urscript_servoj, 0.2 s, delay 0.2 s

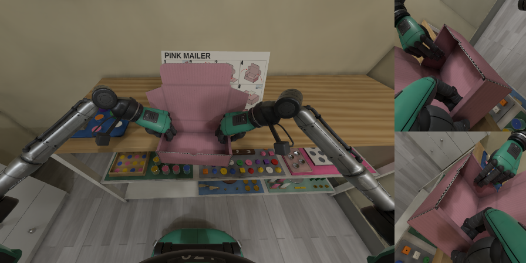R joints 34 44 -27 125 69 -80 -39, 430 -108 65, 25 -4 -97, 10 100 -1, 4, tips 15 39 124, 23 59 124, 5 59 125, -10 43 56, -22 42 51. L joints 41 49 -33 118 82 -75 -54, 444 119 64, 27 -3 -96, 10 100 -1, 4, tips 15 -38 124, 23 -58 124, 7 -57 125, -10 -43 55, -22 -42 50. Torso joints 241. Base. Head 0 41. Camera 139 1 440, 66 0 -75, 0 -100 0
servoj([0.5865, 0.7675, -0.4767, 2.1737, 1.2024, -1.3924, -0.6880]) # right
rq_move(243) # right
set_thumb([0.015, 0.039, 0.124]) # right
set_index([0.023, 0.059, 0.124]) # right
set_middle([0.005, 0.059, 0.125]) # right
set_ring([-0.010, 0.043, 0.056]) # right
set_little([-0.022, 0.042, 0.051]) # right
servoj([0.7087, 0.8593, -0.5800, 2.0560, 1.4304, -1.3163, -0.9464]) # left
rq_move(243) # left
set_thumb([0.015, -0.038, 0.124]) # left
set_index([0.023, -0.058, 0.124]) # left
set_middle([0.007, -0.057, 0.125]) # left
set_ring([-0.010, -0.043, 0.055]) # left
set_little([-0.022, -0.042, 0.050]) # left
set_torso([0.241])
set_base([0.000, 0.000, 0.0000])
set_head([0.0008, 0.7191])

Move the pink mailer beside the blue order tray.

servoj([0.5845, 0.7693, -0.4746, 2.1747, 1.2028, -1.3909, -0.6876]) # right
rq_move(255) # right
set_thumb([0.017, 0.059, 0.115]) # right
set_index([0.022, 0.053, 0.122]) # right
set_middle([0.005, 0.048, 0.121]) # right
set_ring([-0.010, 0.043, 0.055]) # right
set_little([-0.021, 0.041, 0.052]) # right
servoj([0.7106, 0.8578, -0.5818, 2.0567, 1.4278, -1.3174, -0.9430]) # left
rq_move(255) # left
set_thumb([0.016, -0.057, 0.116]) # left
set_index([0.022, -0.052, 0.122]) # left
set_middle([0.005, -0.046, 0.120]) # left
set_little([-0.021, -0.041, 0.051]) # left
set_base([0.005, 0.089, -0.0308])
set_head([-0.0017, 0.7192])
